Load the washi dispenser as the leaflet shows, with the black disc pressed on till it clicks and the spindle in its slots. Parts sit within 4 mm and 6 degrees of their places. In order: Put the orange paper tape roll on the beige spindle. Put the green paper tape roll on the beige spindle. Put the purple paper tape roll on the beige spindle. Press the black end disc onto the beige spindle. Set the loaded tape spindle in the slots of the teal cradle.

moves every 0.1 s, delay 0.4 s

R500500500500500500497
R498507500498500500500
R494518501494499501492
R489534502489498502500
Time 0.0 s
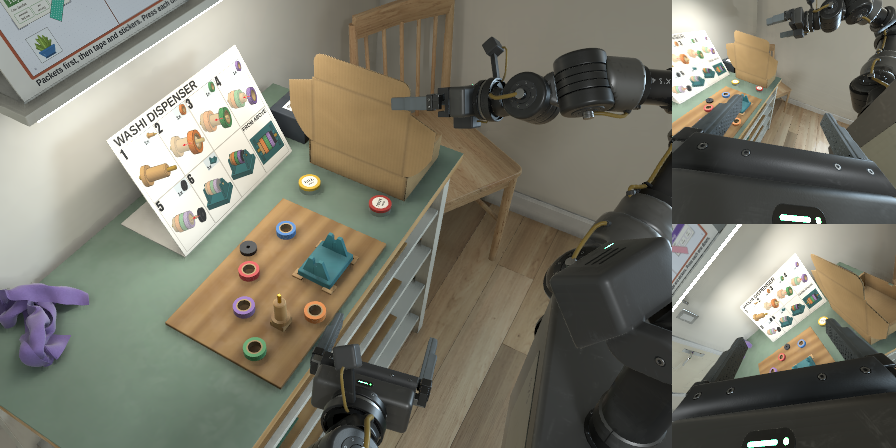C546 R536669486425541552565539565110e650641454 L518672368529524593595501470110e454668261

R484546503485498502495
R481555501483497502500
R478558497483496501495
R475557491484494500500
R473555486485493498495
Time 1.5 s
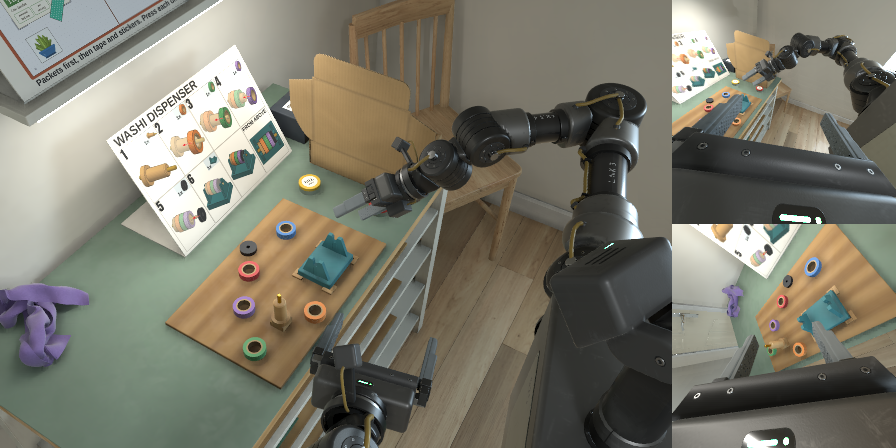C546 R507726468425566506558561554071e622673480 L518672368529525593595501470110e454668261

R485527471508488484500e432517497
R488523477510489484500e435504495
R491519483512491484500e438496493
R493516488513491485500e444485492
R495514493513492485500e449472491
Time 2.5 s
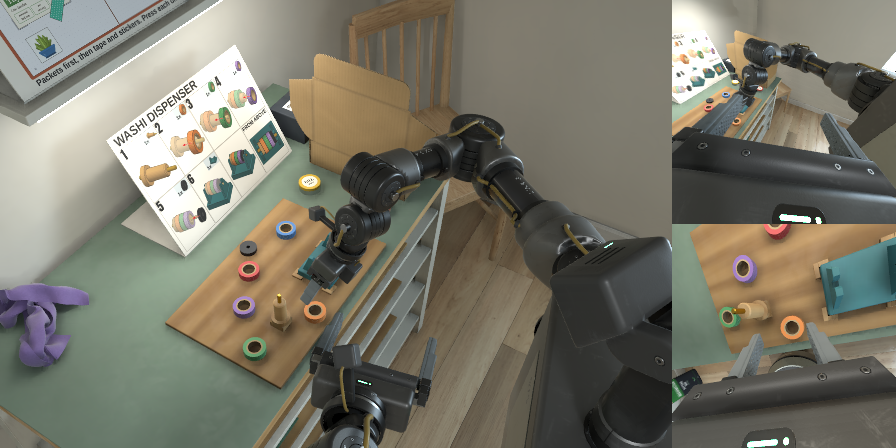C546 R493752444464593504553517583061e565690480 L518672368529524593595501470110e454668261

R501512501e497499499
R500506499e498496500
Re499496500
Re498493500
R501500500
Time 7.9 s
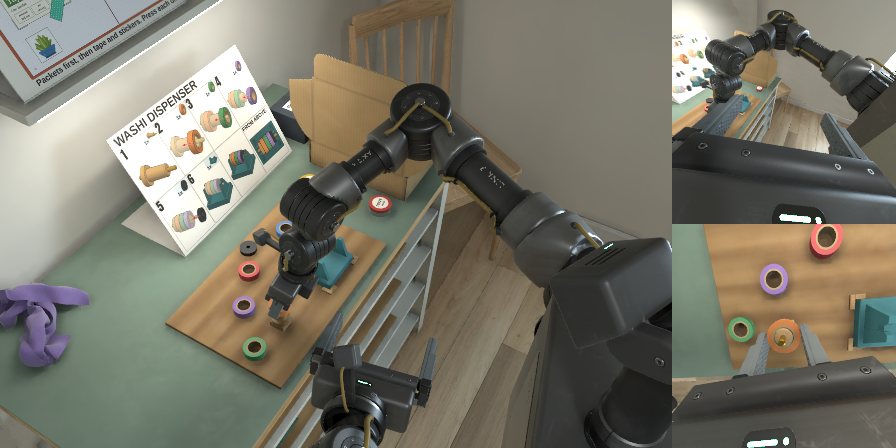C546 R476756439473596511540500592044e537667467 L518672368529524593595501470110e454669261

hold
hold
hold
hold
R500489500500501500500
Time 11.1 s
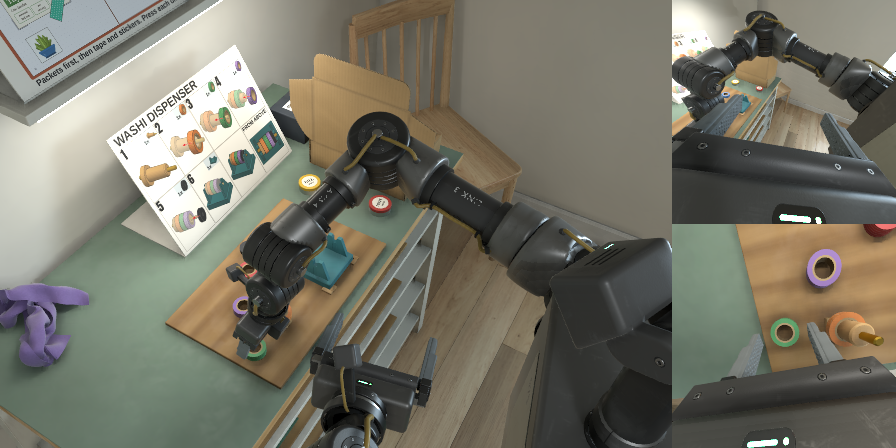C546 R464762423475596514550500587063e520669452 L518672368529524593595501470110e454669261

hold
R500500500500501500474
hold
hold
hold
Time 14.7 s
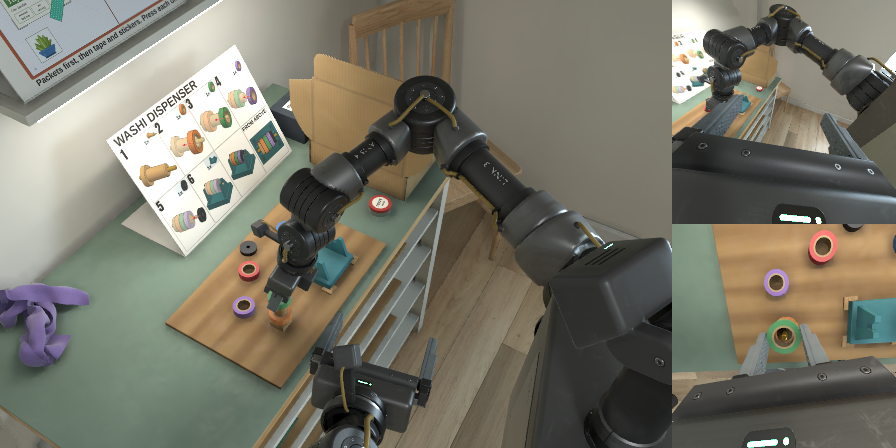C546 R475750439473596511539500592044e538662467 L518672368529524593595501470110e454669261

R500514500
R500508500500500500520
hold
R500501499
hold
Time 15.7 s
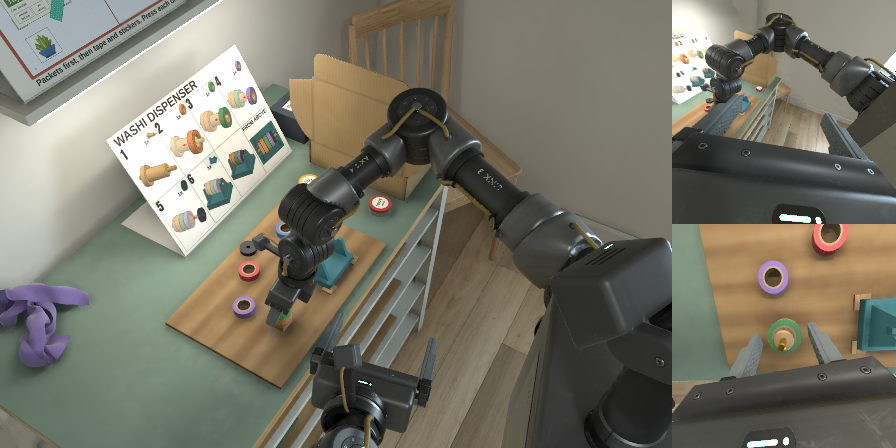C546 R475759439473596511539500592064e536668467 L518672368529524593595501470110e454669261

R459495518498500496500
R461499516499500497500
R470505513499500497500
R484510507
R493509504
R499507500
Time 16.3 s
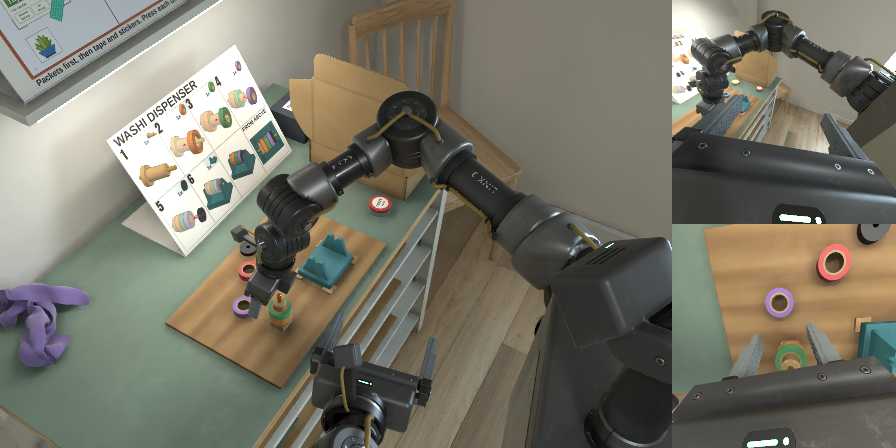C546 R464757444477597510539500592061e531667462 L518672368529524593595501470110e454668261

R500504500
hold
hold
hold
R500508500
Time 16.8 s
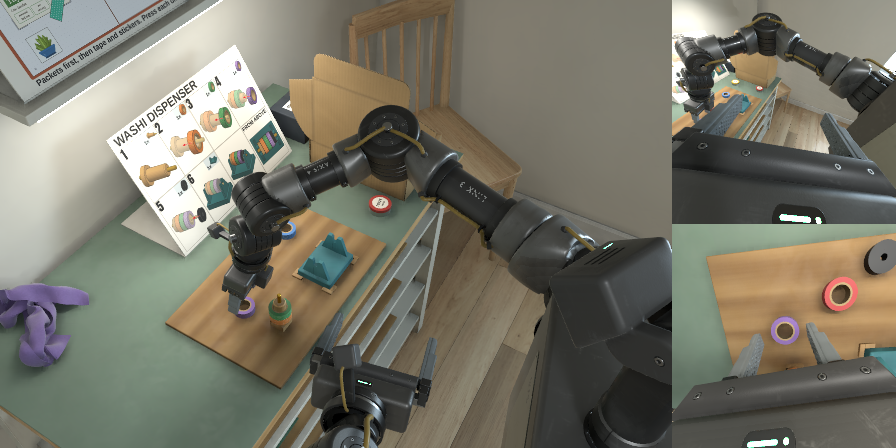C546 R456760447480598509539500592061e525670457 L518672368529525593595501470110e454669261

R500516500
R500521500
R500518500
R500511500
hold
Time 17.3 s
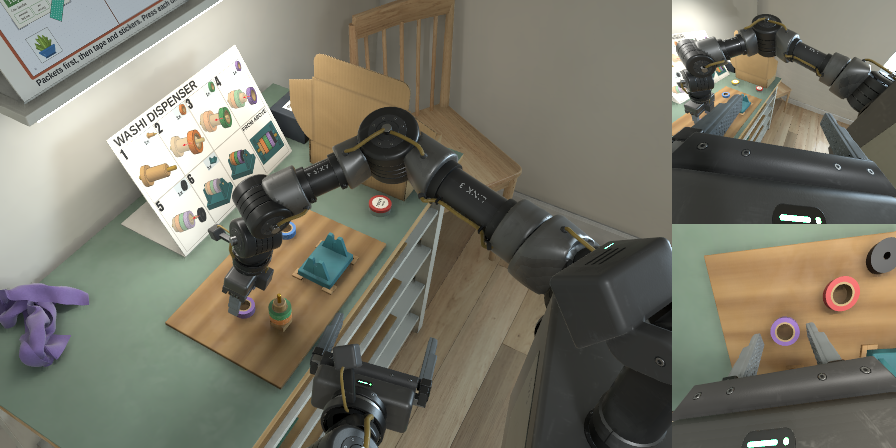C546 R456762447479597509539500592061e525670457 L518672368529524593595501470110e454669261

hold
R501500500500500500476
hold
hold
R500500500
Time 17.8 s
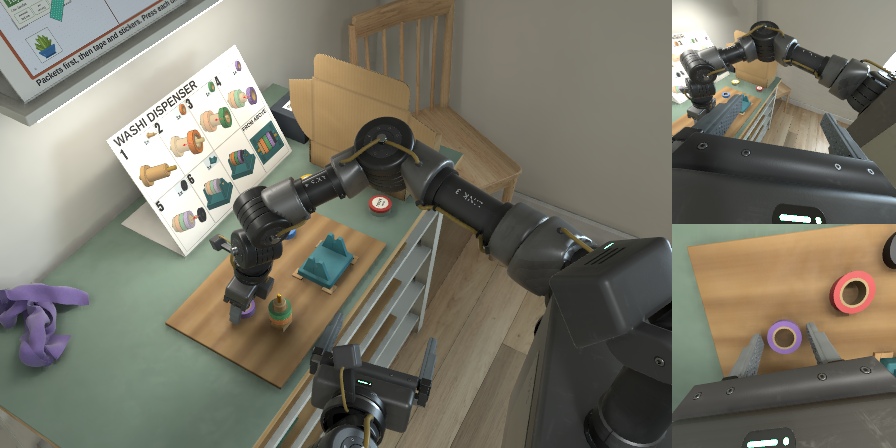C546 R456768447479597509539500592061e524675457 L518672368529524593595501470110e454669261

hold
hold
R500500500500500500492
hold
hold
R500489500
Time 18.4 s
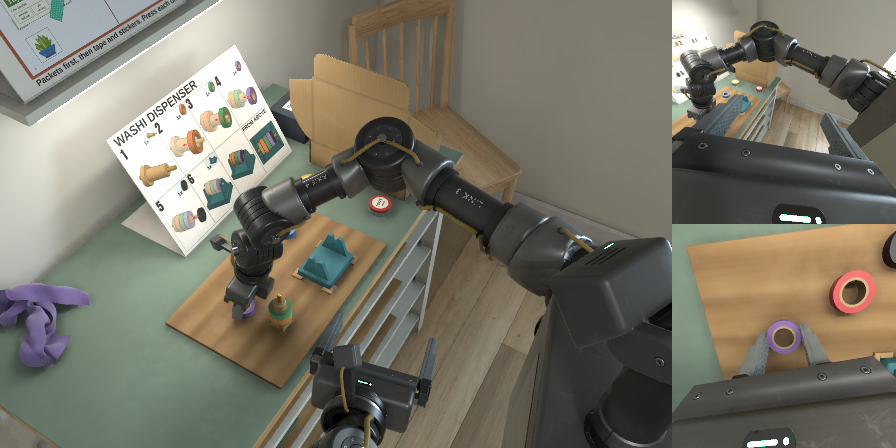C546 R456768447479597509539500592044e524675457 L518672368529524593595501470110e454669261

R500476500
R500460500
R504452498
R514450493
R528456488
R540469484e526476516
R545483482e525485516
R538501484e518494512
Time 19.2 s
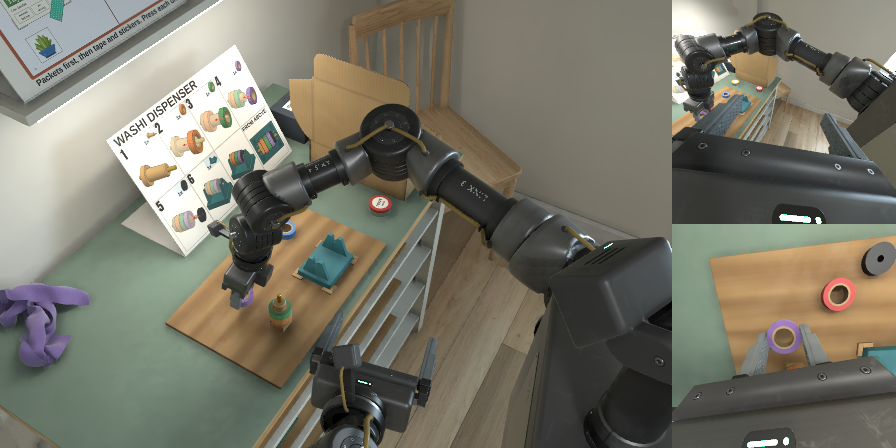C546 R456756447479597509539500592044e526668458 L518672368529524593595501470110e454669261

R525515489e509506508
R511519495
R504515498
R501508500
hold
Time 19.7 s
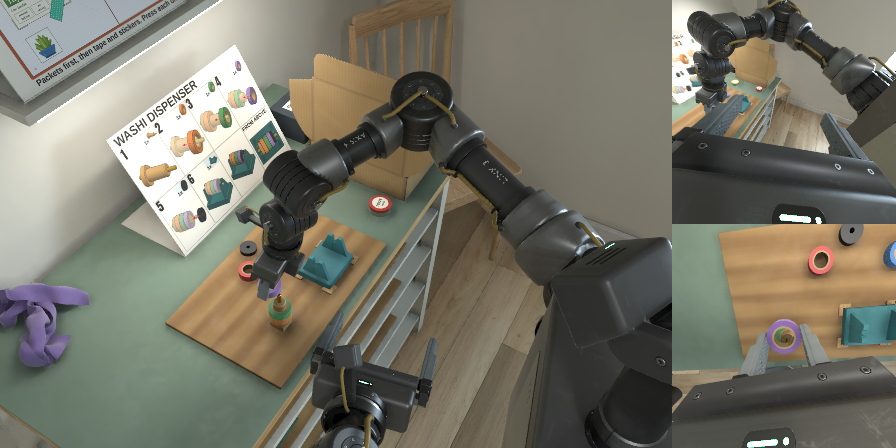C546 R473744440479597509539500592044e536658465 L518672368529524593595501470110e454669261

R500501500
hold
hold
hold
hold
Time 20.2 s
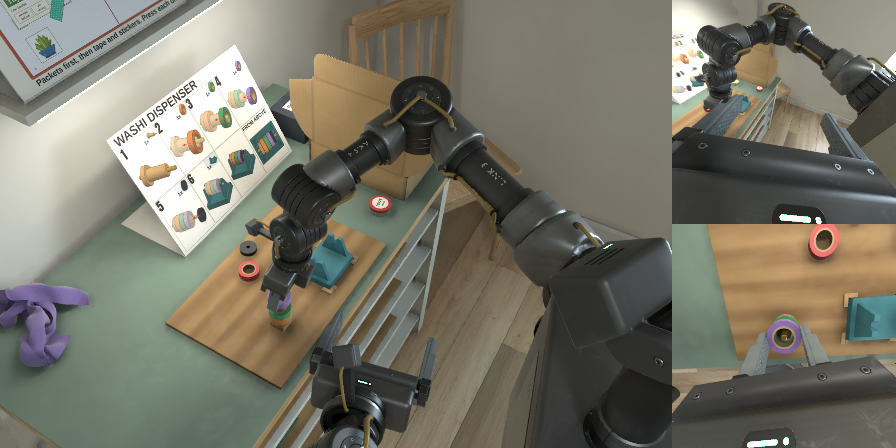C546 R475749439479597509539500592044e537661466 L518672368529524593595501470110e454669261

R500503500
R500506500
R500511500
R500513500
R500511500
R500507500500500500520
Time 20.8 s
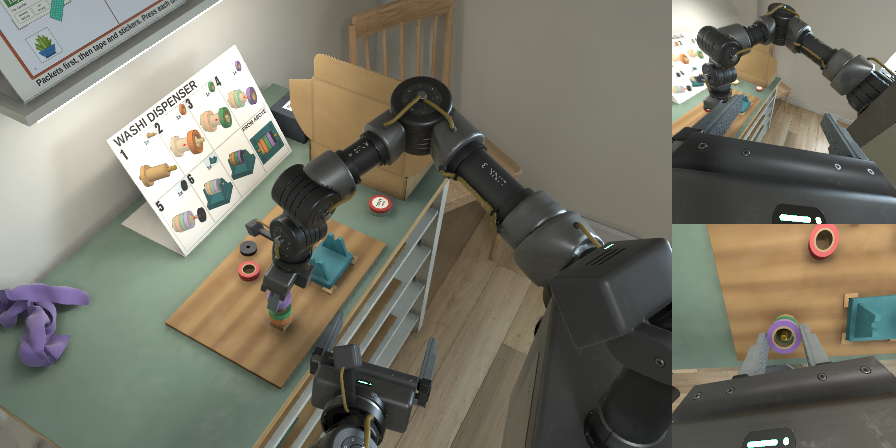C546 R475750439479597509539500592044e536662466 L518672368529524593595501470110e454669261

hold
hold
hold
hold
hold
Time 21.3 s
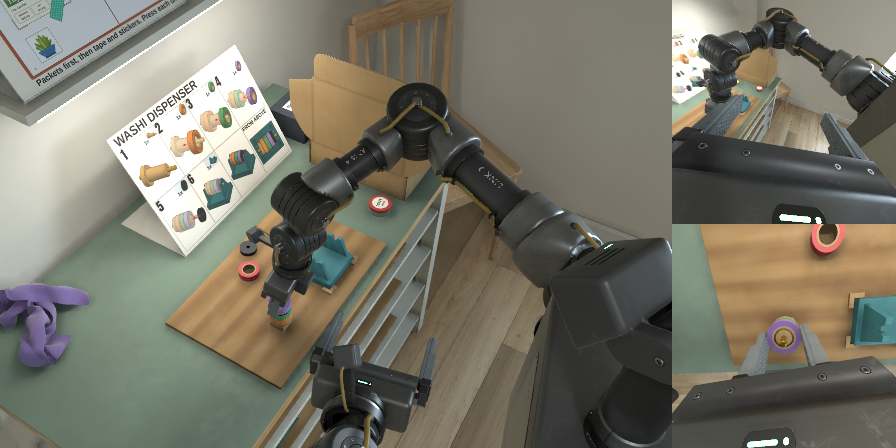C546 R475755439479597509539500592044e536665466 L518672368529524593595501470110e454669261

R500488501501501501500
R498477504501501502497
R491475519502502504500
R484485537502502505500
R479498551503502505497
R476508558502502505494
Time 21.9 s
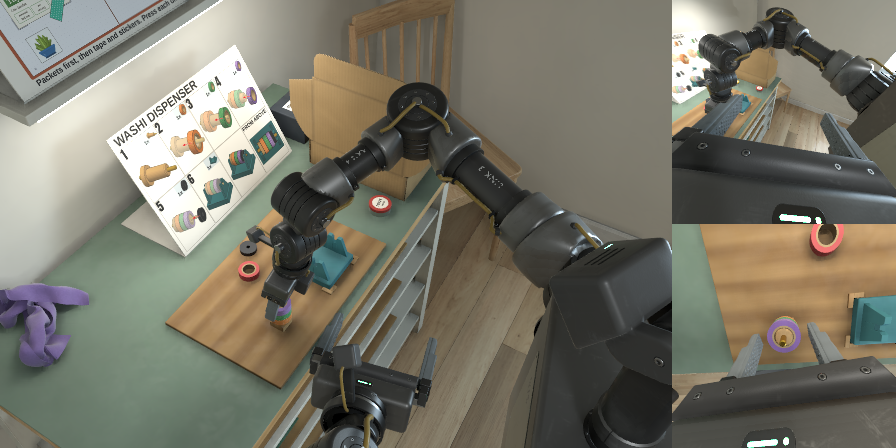C546 R475753439479597509540500592064e536665466 L517672368529524593595501470110e454669261

R475513559502502505500e502512504
R475514559503502505497e499513502
R476512558503502505500e495512499
R477513556503502505500
R479515549502502505500
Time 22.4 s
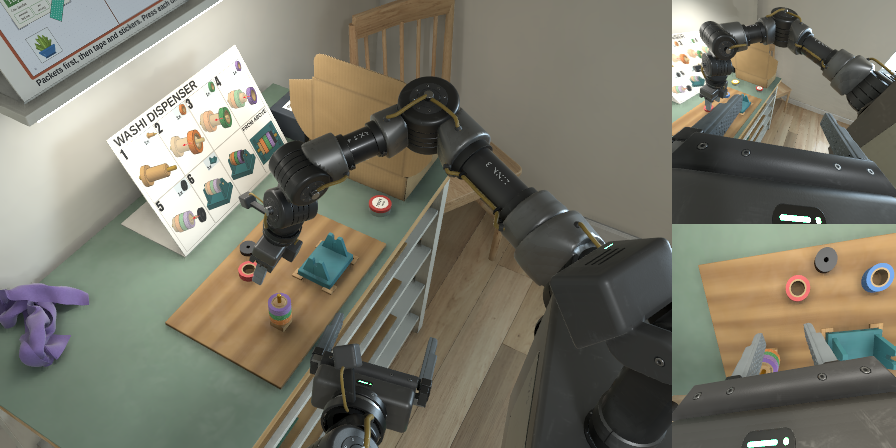C546 R467749459472595513543500591055e540664468 L518672368529525593595501470110e454669261

R484517536502501504500
R491516521
R496514508501500501497
R499509501501500500497
R500505500
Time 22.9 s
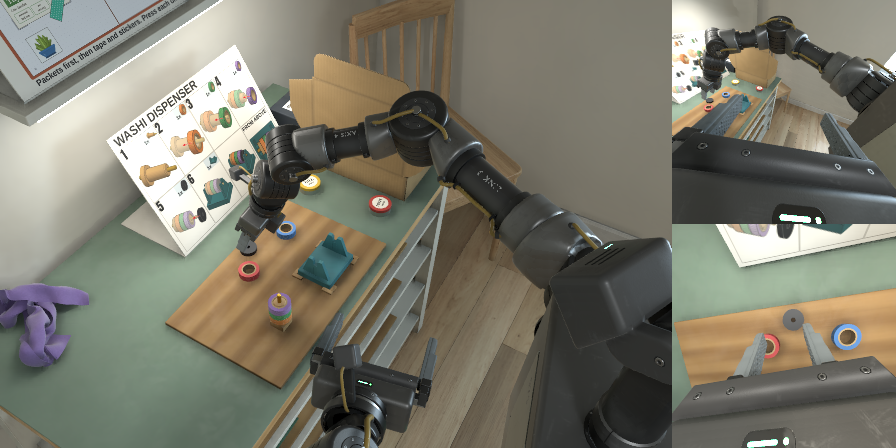C546 R456756484466593517545500589052e538670468 L518672368529524593595501470110e454669261

hold
hold
hold
R500509500
R500517500
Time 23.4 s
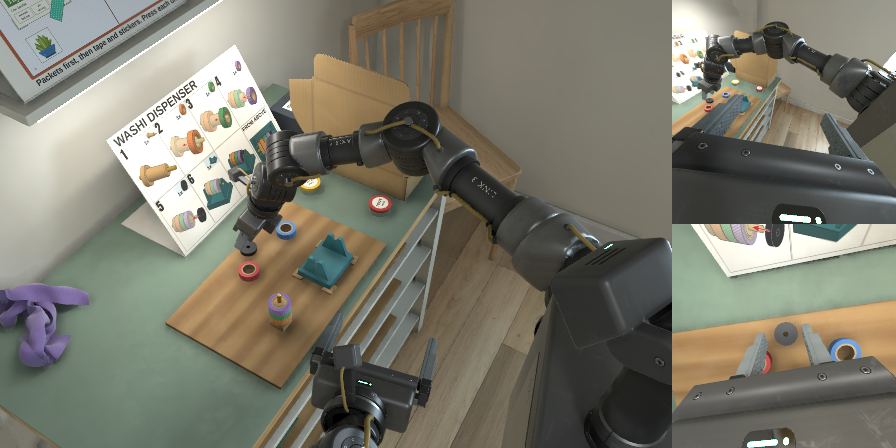C546 R454761488466592518546500589049e536675467 L518672368529524593595501470110e454669261

R500521500
R500517501
R500511501
hold
hold
R500499499500500501478
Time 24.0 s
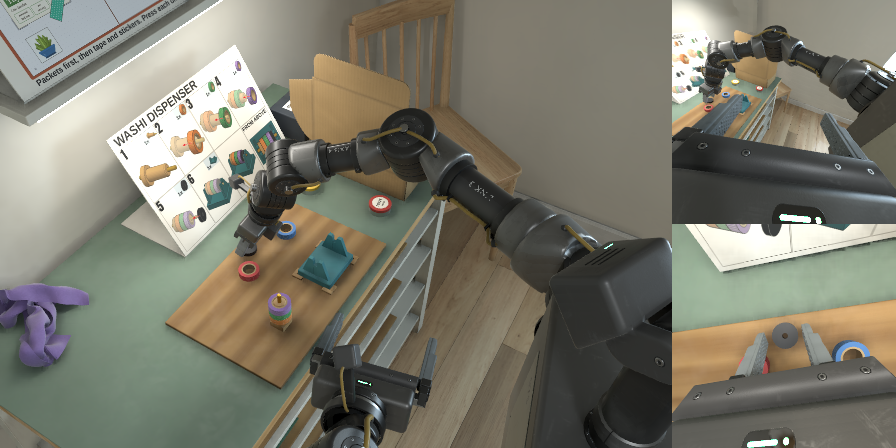C546 R454766488466592518545499589049e535678466 L517672368529524593595501470110e454669261

hold
hold
hold
hold
hold
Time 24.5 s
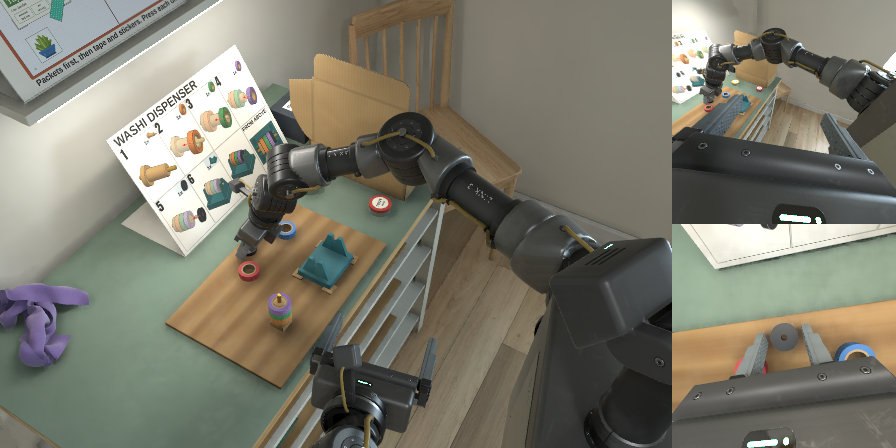C546 R454768488465592518545500589049e534680466 L517672368529524593595501470110e454669261

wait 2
R501489499500499500500
R502478496500497500500
R509469484500495500500
R517471469500494499500
R523473457500493499500
R525476452499493500500
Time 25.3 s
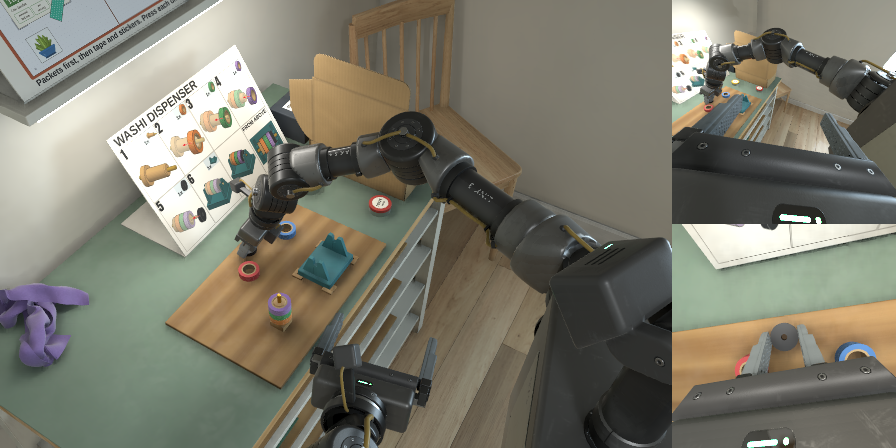C546 R454768488465592518545500589037e535679467 L517672368529524593595501470110e454669261

R526478450499493500500e521480509
R527478449499493500500
R527478448500492499500
R527478449500492499500
R526479450500493499500
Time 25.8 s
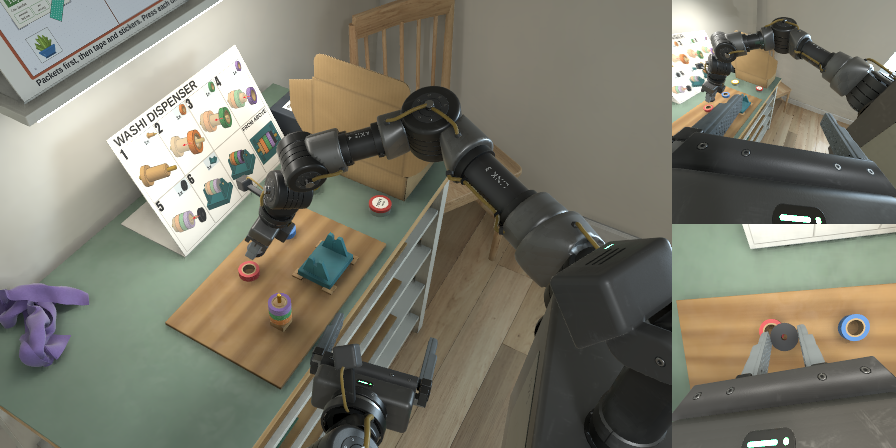C546 R462754474463592515537499593037e544669472 L518672368529524593595501470110e454669261

R526481452499494499500
R521488460499494499500
R516497470
R509505483500497499500
R504509492
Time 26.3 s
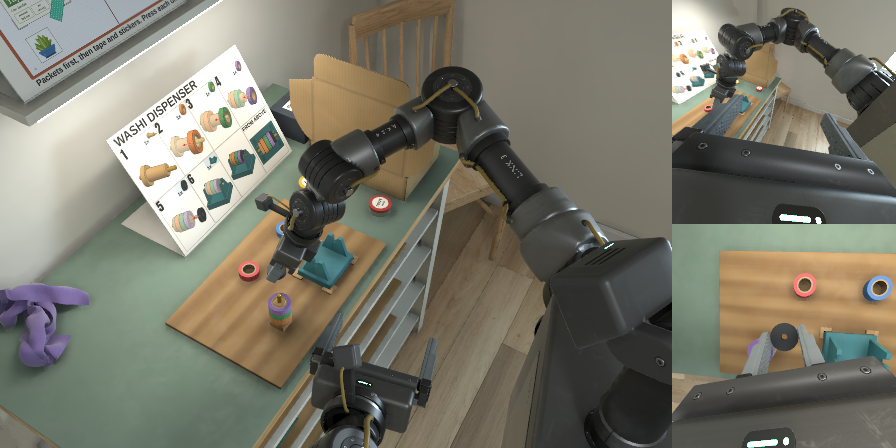C546 R474744450461592511525499597037e550662474 L518672368529524593595501470110e454669261

R500508499
Re500499500
R500501500
hold
R500500499
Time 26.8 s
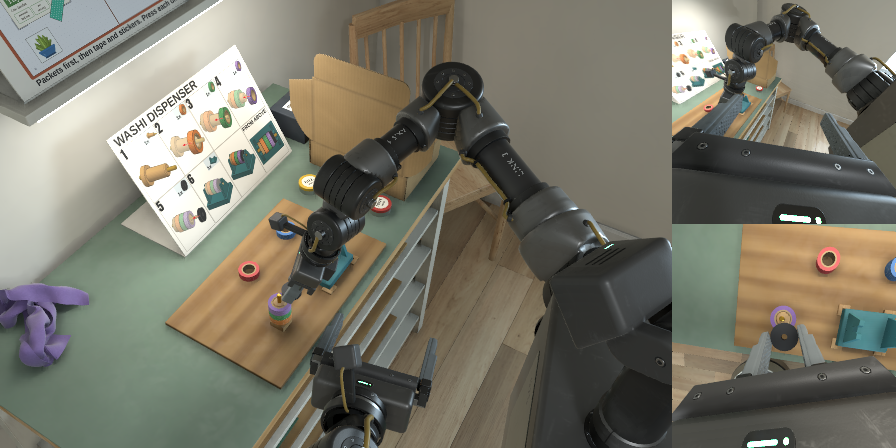C546 R481743438462592508519499598037e549660473 L518672368529524593595501470110e454669261

hold
hold
R495500501
R490500502
R486500503
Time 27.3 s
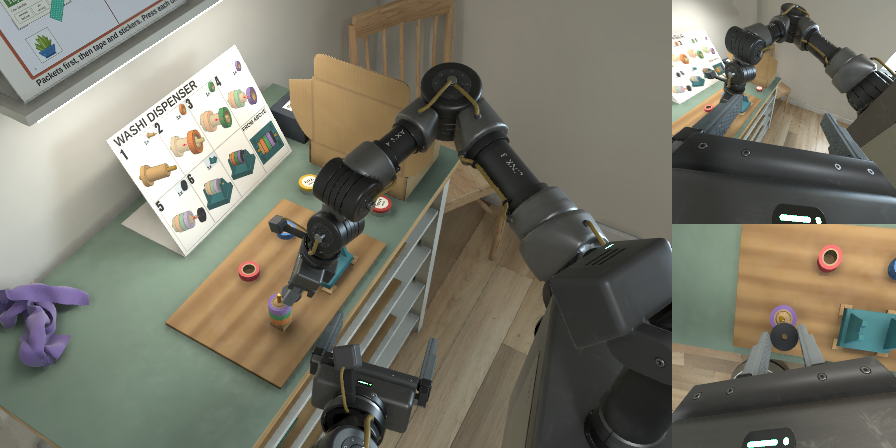C546 R481744438462592508519500598037e549659472 L518672368529524593595501470110e454669261

R486501502
R489501502
R493501501
R497501500
R499502500
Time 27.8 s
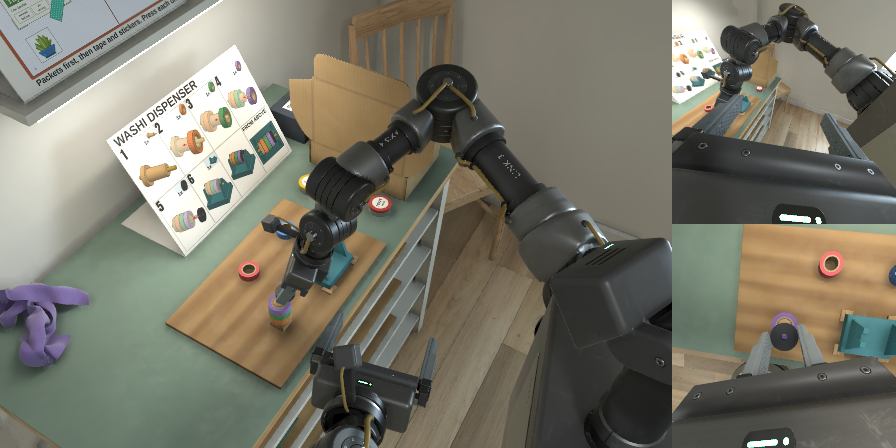C546 R477744439462592508519499598037e547660472 L518672368529524593595501470110e454669261

R500503500
R500503500
R501503500
R501503500
hold
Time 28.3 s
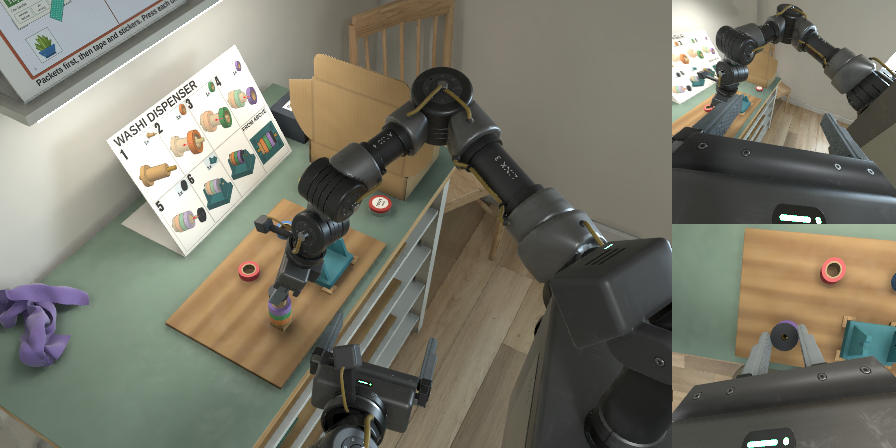C546 R475745439462592508519500598037e545661471 L518672368529524593595501470110e454669261

hold
hold
R500500500
hold
R500502500
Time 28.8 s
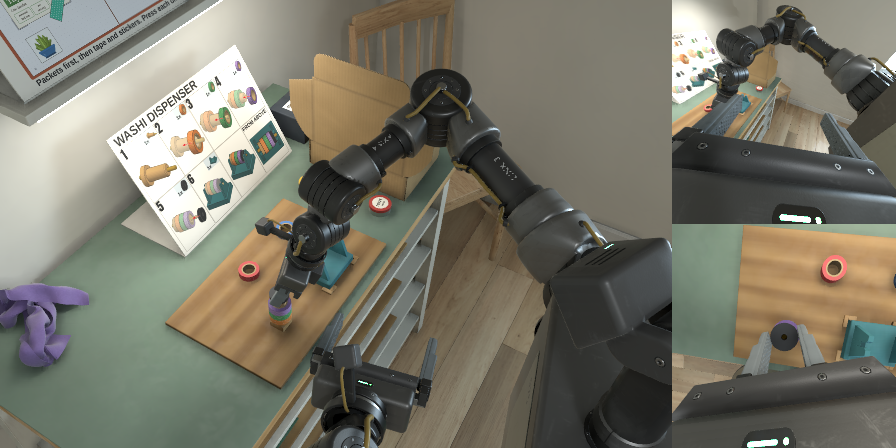C546 R475746439462592508519500598037e545662471 L518672368529524593595501470110e454669261

R500507500
R500510500
R500511500
R500508500
R500506500
R500505500
R500505500
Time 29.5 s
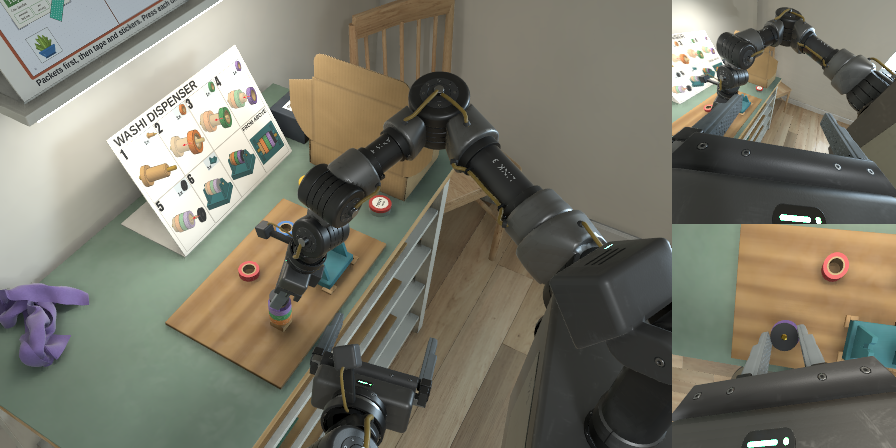C546 R475749439462592508519499598037e545663471 L518672368529524593595501470110e454669261

R500504500
R500501500
R500499500
R500497500
hold
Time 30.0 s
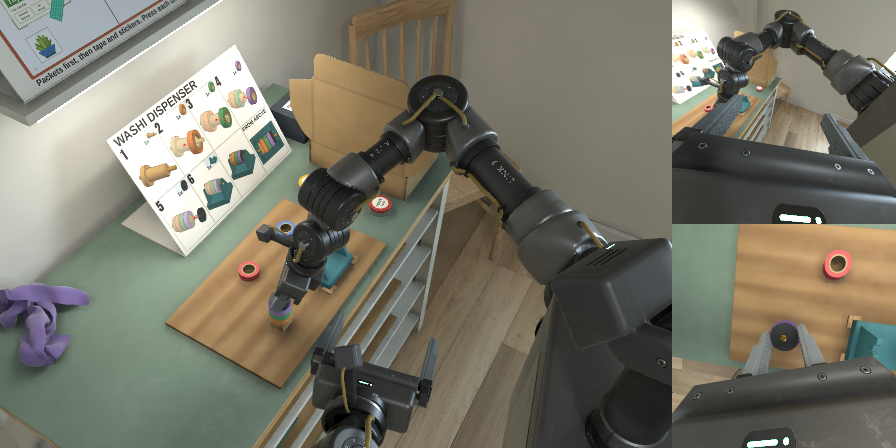C546 R475751439461592508519500598037e544665471 L518672368529524593595501470110e454669261

R500496500
hold
hold
hold
R501502499
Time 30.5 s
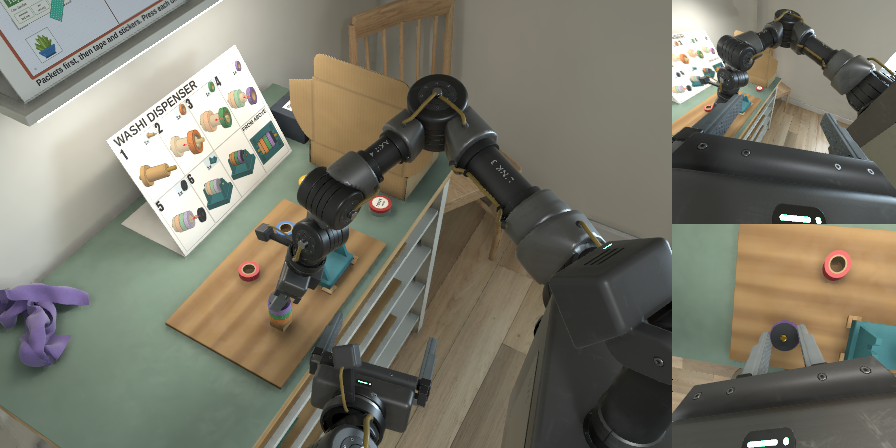C546 R475750439462592508519500598037e544664471 L518672368529524593595501470110e454669261

R501503499500500500527
hold
R500501500
hold
hold
hold
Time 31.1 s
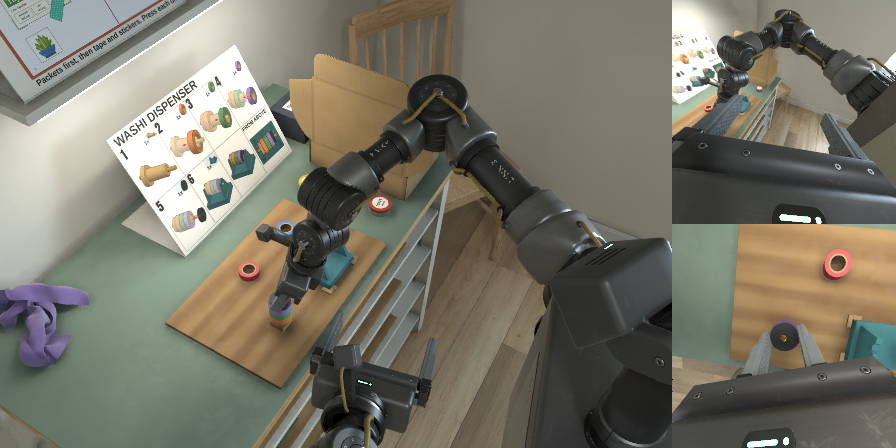C546 R475750439462592508519500598037e544664471 L518672368529524593595501470110e454669261

hold
R500500500
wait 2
R499502500500500505500
R498504500501499509500
R498508501502498514500
R497508501503497518500e521519513
R497510500503497521500
R496509499503497522500
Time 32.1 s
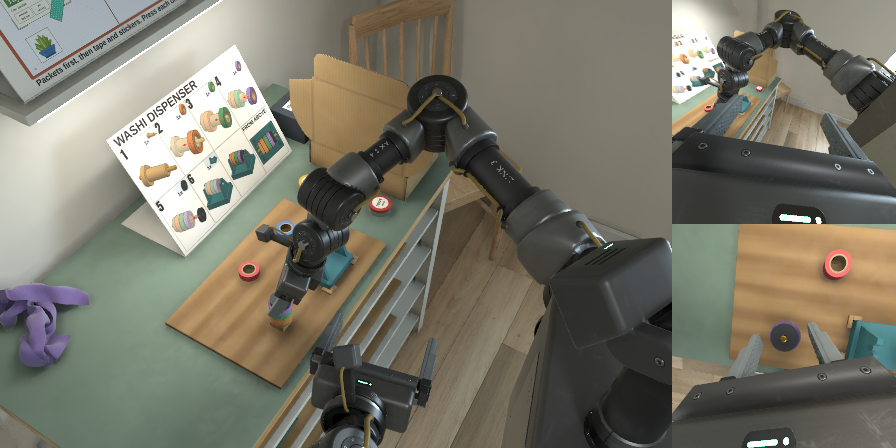C546 R475751439461592508519500598064e545665472 L517672368529524593595501470110e454669261

R497509500503497522500
R497509500503497522500
R498509500503497522500
R498508501503498521500
R498506502503498520500
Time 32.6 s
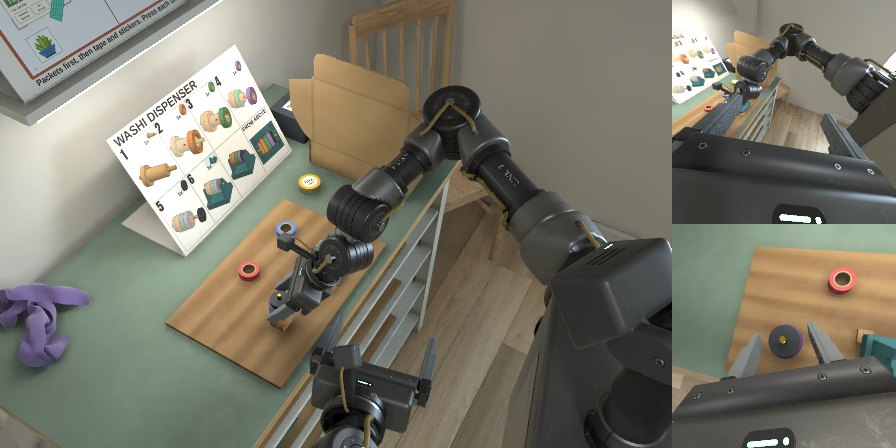C546 R473755439436577509515501599064e555675478 L518672368529524593595501470110e454669261

R499504502502498517500
R499503502502498513500
R499501501501499508500
R499501500501499505500
hold
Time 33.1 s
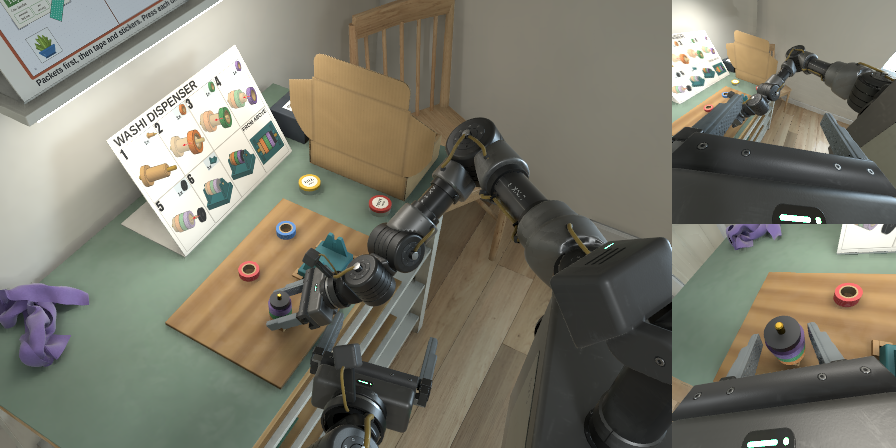C546 R472759439415552509511501599064e569695481 L518672368529525593595501470110e454669261

hold
hold
hold
R500500500500500500471
hold
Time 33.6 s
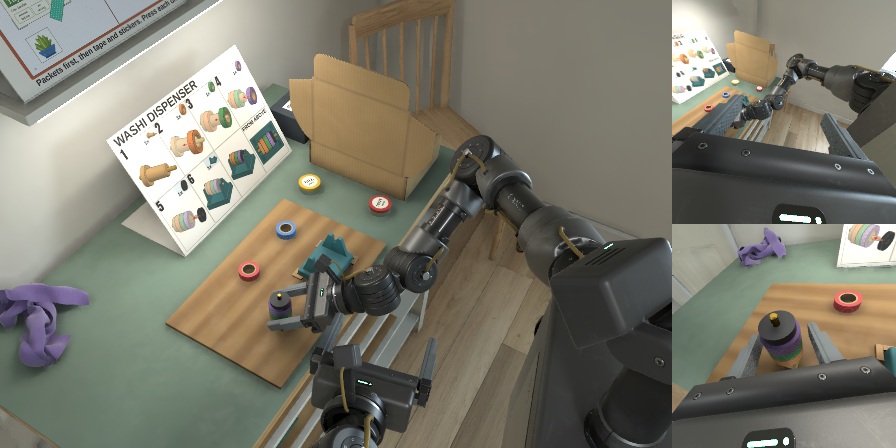C546 R472760439409541508509500600064e572703480 L518672368529524593595501470110e454669261

hold
hold
hold
hold
hold
hold
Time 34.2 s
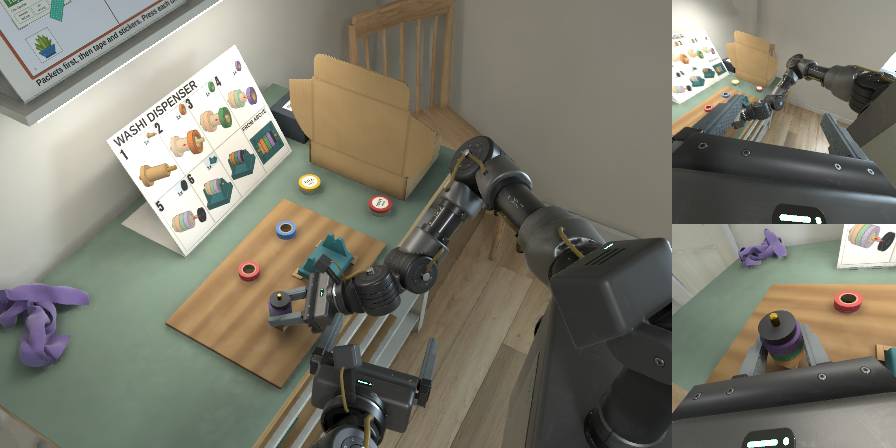C546 R472760439409540508509500600044e572703480 L518672368529524593595501470110e454669261

R501489500
R501479500499501499500e502484504
R502476504496505498500
R504482507492509497500
R507489511488512495500
R508491513485513494500
R508491514484514493500
R508492514485515493500
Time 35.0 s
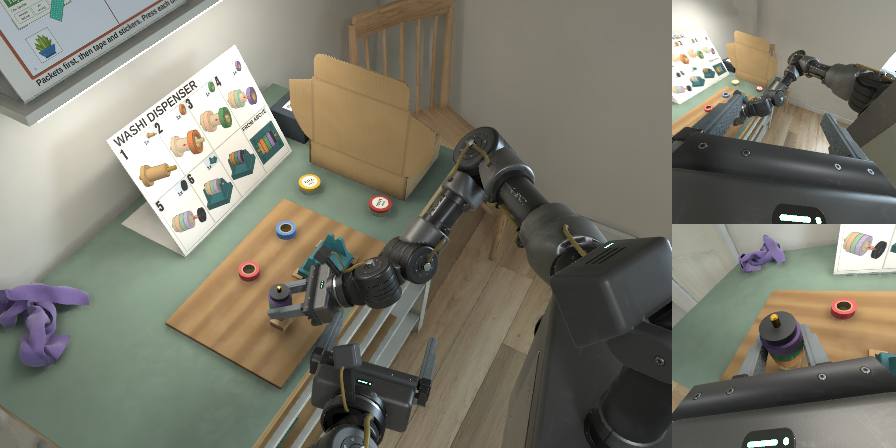C546 R472754440410542510512503599044e573699481 L518672368529524593595501470110e454669261

R508493514485515493500
R508494514485515492500
R509495513485515492500
R509495514485516492500e486474498
R510497513485516493500e489477498
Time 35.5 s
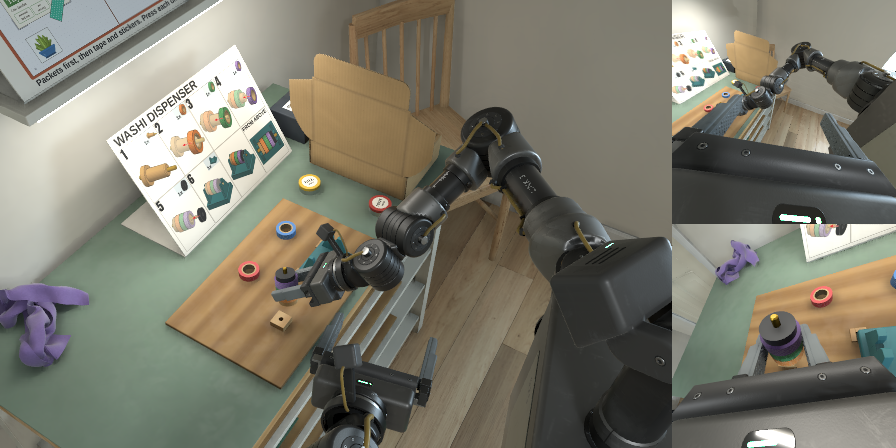C546 R476750446418554518535523591044e575689483 L518672368529524593595501470110e454669261

R509498513485516493500
R509499513484515493500
R509500513484515492500
R509501512484515492500
R509501511485515493500
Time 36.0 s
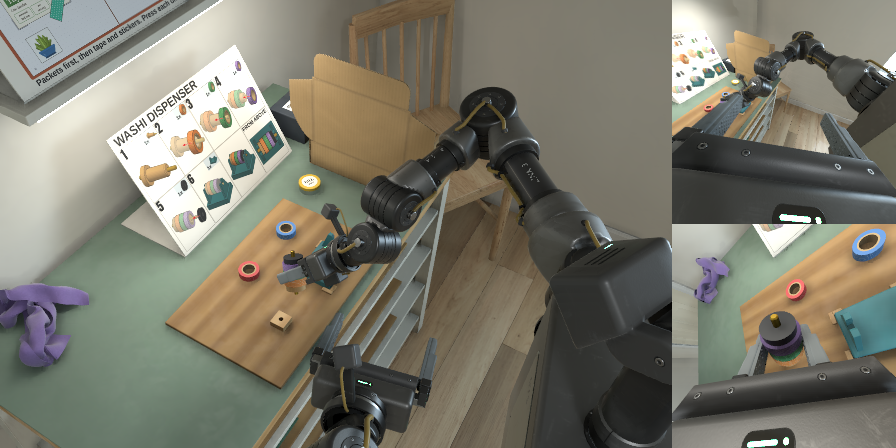C546 R480747453429567522558538572044e571678483 L518672368529524593595501470110e454669261

R509501511485515493500
R509501512485515493500
R509501511485515493500
R509501511485515493500
R509501510485515493500
